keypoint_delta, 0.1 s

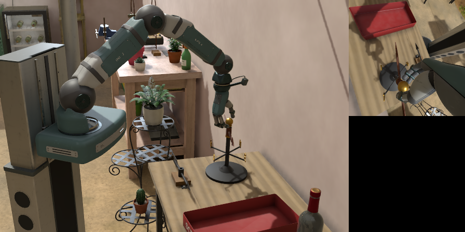R 221 653 1557, 45 80 39, -60 60 -52, 33, tips 15 23 125, 24 71 125, 6 71 125. Base. Camera 897, 0 38 93, 100 0 0

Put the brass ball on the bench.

R500500500497503497503498502t500503500i500498500m500497500 B500500500
